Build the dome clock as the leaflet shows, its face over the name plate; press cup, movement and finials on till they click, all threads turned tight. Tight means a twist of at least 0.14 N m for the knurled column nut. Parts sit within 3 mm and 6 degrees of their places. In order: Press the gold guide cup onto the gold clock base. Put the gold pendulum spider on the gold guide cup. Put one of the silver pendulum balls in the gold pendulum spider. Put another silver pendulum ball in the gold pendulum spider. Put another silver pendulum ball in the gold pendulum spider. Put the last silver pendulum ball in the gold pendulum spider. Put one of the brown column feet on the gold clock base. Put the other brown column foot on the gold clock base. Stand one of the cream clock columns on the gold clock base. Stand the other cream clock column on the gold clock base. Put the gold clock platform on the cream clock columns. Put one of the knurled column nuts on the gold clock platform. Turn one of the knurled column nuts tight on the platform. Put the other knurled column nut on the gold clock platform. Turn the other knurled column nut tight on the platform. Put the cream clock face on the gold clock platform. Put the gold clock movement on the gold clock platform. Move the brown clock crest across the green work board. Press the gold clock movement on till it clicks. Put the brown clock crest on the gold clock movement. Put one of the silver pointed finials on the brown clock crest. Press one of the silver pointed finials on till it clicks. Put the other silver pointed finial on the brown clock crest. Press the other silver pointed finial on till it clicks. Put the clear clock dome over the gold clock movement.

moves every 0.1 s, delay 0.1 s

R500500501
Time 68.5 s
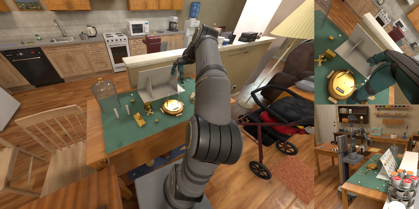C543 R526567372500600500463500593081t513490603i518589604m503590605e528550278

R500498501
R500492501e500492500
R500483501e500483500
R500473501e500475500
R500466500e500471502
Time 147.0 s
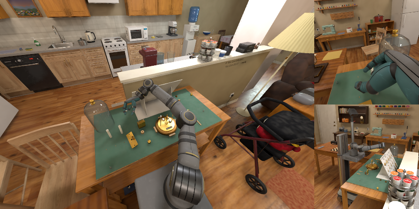C543 R458618356493562422400498508017t513519604i513559606m505537563e541609337

B500515500
hold
hold
hold
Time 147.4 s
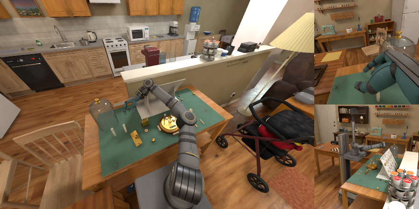C543 R458618357493562422400498508017t513519604i513559606m505537563e539609336

hold
hold
hold
R500490500
R500482500t500498500i500503500
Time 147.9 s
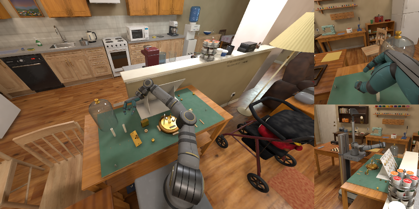C543 R458618356493562422400498508017t513519604i513559606m505537563e538609336

R500479503501501500500
R499485507502503500500
R498504515505507500500
R497524521509512500500
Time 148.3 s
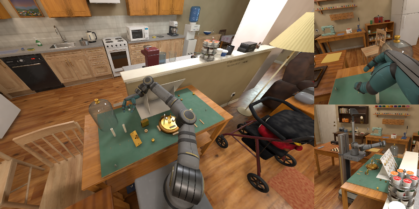C543 R458613357492563422400498509020t513517604i513562606m505537563e537606336

R497544527514518500500
R496554530518524499500e534515493
R495560532522529497500e537513491
R494561534525533495500e538507488
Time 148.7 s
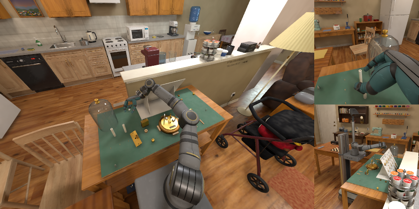C543 R456623365481571433403496524020t513517604i513562606m505537563e542608335

R492559537526535492500
R489556541527537490500
R486551545526537487500
R483547549525537486500e466445499
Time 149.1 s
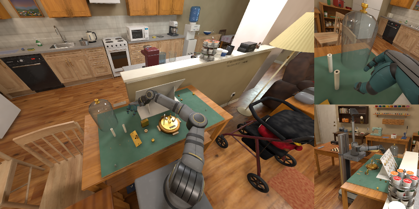C543 R453643377468587463417493556020t513517604i513562606m505537563e551609332

R481538554523535484500e440444501
R478530559521533484500e423460503
R476520563519530485500e417483504
R474515563516526486500e420510505
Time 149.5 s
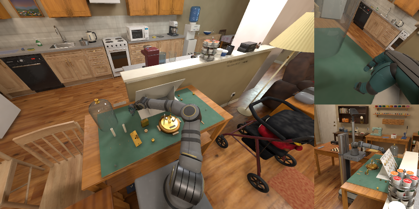C543 R448658394476597496442489581020t513517604i513562606m505537563e538593333

R477511554512520489500
R483509541508515491500
R490506525
R495503513503505497500
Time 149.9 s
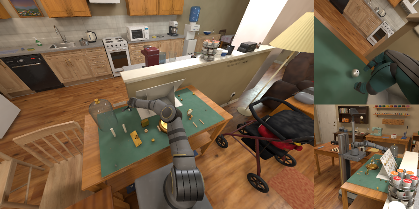C543 R441662412491599513460484590020t513517604i513562606m505537563e516598334

hold
hold
hold
R501499500
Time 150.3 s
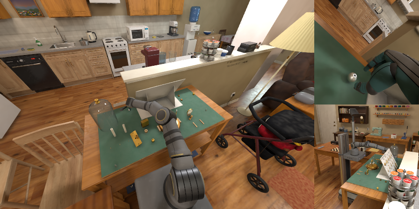C543 R440663415494599516464483592020t513517604i513562606m505537563e511601334

R500502500
R498507500
R496512501
R495516501
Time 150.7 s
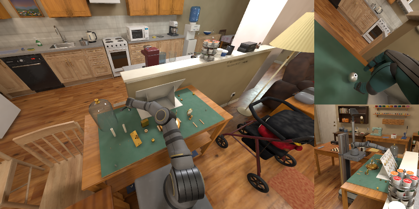C543 R440665415494599516464483592020t513517604i513562606m505537563e511601334

R495517501t500502500i500498500
R497515500t500506499i500494499m500500499
R499510501t500502500i500498500
Rt500505499i500495499
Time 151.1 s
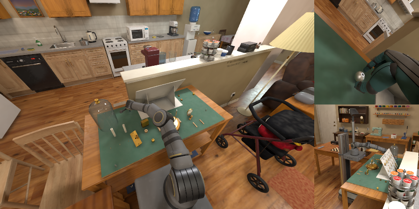C543 R438670415494599516464483592015t513520604i513559605m505537562e509605334

Rt500499500i500501500
R500500500m500500501
Rt500502501i500497501
hold
Rt500504500i500495500
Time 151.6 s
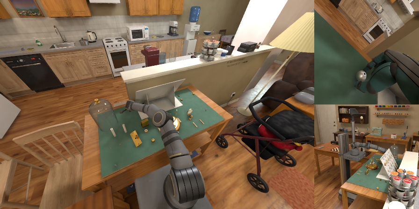C543 R438671415494599516464483592015t513521604i513559605m505537562e508606334

Rt499505500i500493500
Rt500502499i500497499
Rt500506499i501493498m500500499
Rt501510497i502490496m500500497
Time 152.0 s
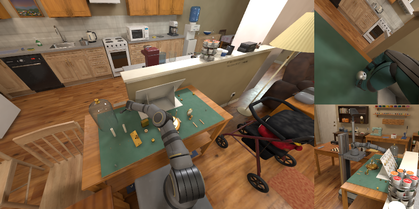C543 R438670415494599516464483592010t513523605i513555606m505537563e508606334

Rt501512497i502489497
R501495500m500500497
R501487499m500500497
R504474496500499500500i501489497
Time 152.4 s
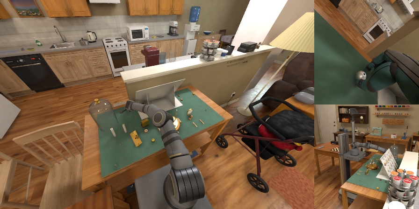C543 R438671415494599516464483592009t513524604i514554605m505537560e508606334

R508460491500498500500m500500497
R516452482500496500500e533458495
R525452471500494500500e544450491
R534460460500492500500m500500498e552446485
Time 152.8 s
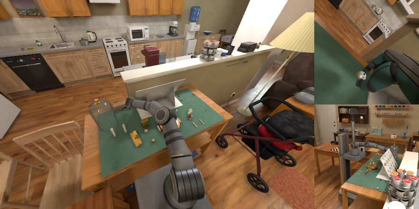C543 R440661413493598516462483591009t513524605i513554606m505537556e513598333

R541470452500491500500e555446477
R546477448499490500500e554448470
R551482448499489500500m500501498e552453464
R555483452499488499500e550457459
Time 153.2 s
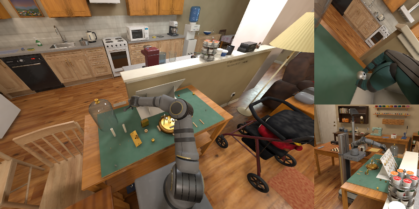C543 R451649400491598517455481587009t513524605i513554606m505537555e529581328

R558482457499487499500e550464455
R561480462499487499500e553474454
R563478467498487500500e563491457
R564476473498487500500e574511462
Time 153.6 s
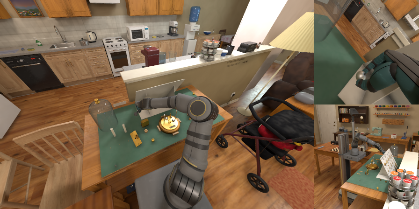C543 R468643387490598515443482581009t513524605i513554606m505538553e544568315

R565473477499487500500e581531465
R566471481500486500500
R567469483500487501500
R567472485500487501500
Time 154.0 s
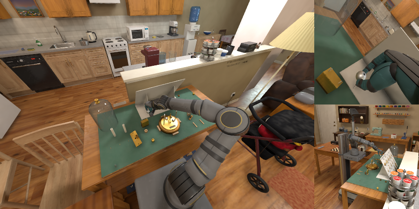C543 R488636378489599513433483573009t513524605i513554606m505538553e567574303

R568478486500488501500
R565490487500489500500
R559506488500491500500
R549522490499492500500
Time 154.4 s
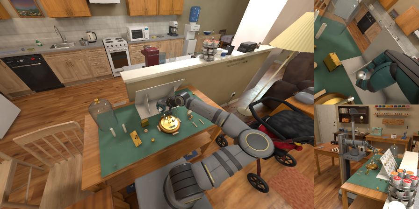C543 R508629374487598512425482563009t513524605i513554606m505538553e583589292

R537535493499493500500e515538485
R524543495
R515546498t502512497
R507542499
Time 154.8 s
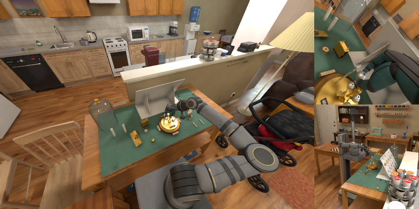C543 R521637371486598510420482557009t513524605i513554606m505538553e589601286

R504534500
R501524500
hold
hold
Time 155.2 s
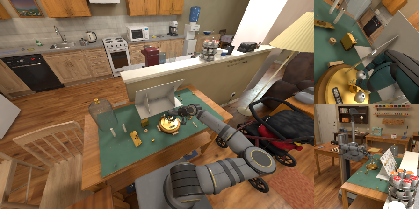C543 R523649370486598510419483557009t514524605i513554606m505538553e590605285

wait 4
R500500501
hold
hold
R500500501500500501500
R500501502500500502500
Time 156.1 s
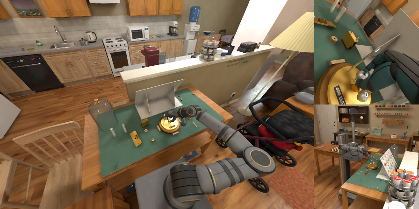C543 R523651370486598510419483557009t514524605i513554606m505538553e590606285

R500502502
R500503502500500502500
hold
R500503501
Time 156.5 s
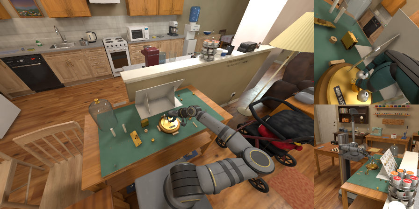C543 R523651371484598510420481557009t514524605i513554606m505538553e590607285

hold
R500503501
hold
R499502501
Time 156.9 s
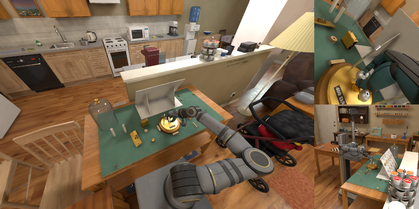C543 R523652371483598510420481557009t514524605i513554606m505538553e590608285

R499503500
R499503500
R500504500
R500505501
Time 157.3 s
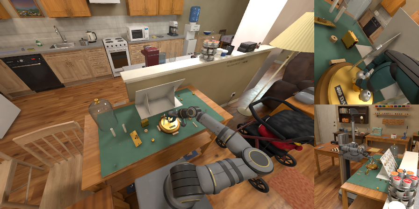C543 R523653371483598510420481557009t514524605i513554606m505538553e590608285

R500506501
R499507501t500511497
R499507501
hold
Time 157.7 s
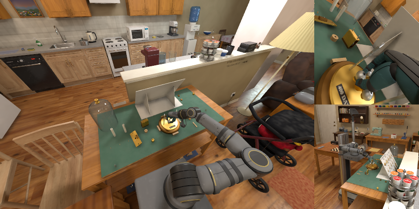C543 R523655371483598510420481557009t514524605i513554606m505538553e590608285

hold
hold
hold
Rt500507498i501493498
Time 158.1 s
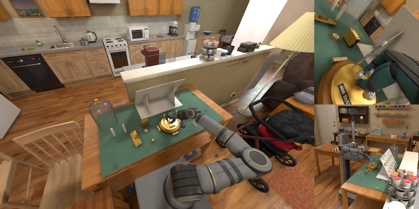C543 R523656371483598510420481557009t514524605i513554606m505538553e590609285

R500500501500501500500t500501500i500499500
Rt500499500i500501500
R500498501500500500500t500499500i500502500
R500491500t500498500i500502500e500502500
R500481500t500497500i500502500
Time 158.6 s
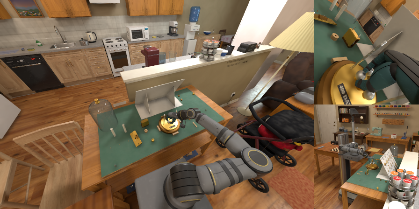C543 R523656371483598510420481557012t514522605i513556606m505538553e590608285

R500468500t500496500i500504500m500499502
R500456501t499497500m500500505
R499448501t499499500m500500505
R499445501m500500505
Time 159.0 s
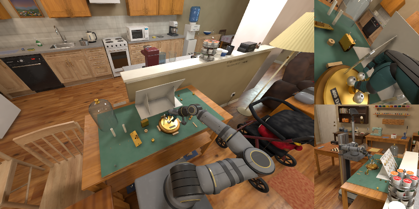C543 R523646371483598510420481557017t514519605i513559606m505537556e590607285

R499452500m500499504
R499462500m500499504e497489502
R499476500
hold
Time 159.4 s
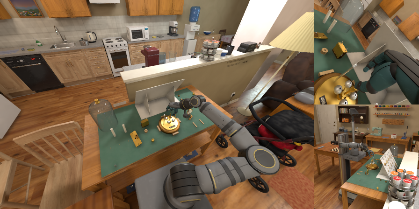C543 R523631371483598510420481557017t513519605i513560606m505536561e589601285

hold
hold
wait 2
B500494500
B500483500
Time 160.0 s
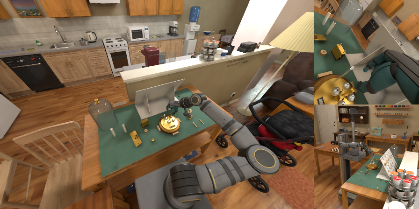C543 R523629371483598510420481557017t513519605i513560606m505536562e589600285

B500470499
B500458499
B500448499
B500439499
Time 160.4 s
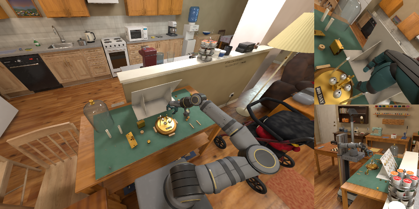C543 R523629371483598510420481557017t513519605i513560606m505536562e589600285

B499433499
B499429499
B499428498
B500430498
